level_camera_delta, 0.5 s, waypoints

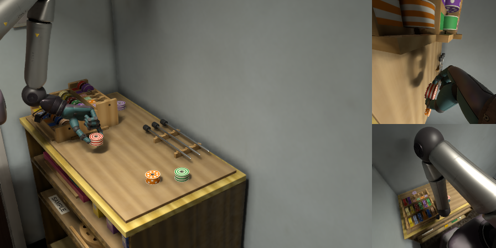R -306 716 1276, 59 63 -51, 61 6 79, 26, tips 15 17 124, 15 73 125, 7 44 68, -10 40 60, -21 40 54. Base. Camera 784, 0 46 89, 100 0 0

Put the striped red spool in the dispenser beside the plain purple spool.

R489429555529507529485t500507499i501493498m500501498r500501498l500501499 B500500500
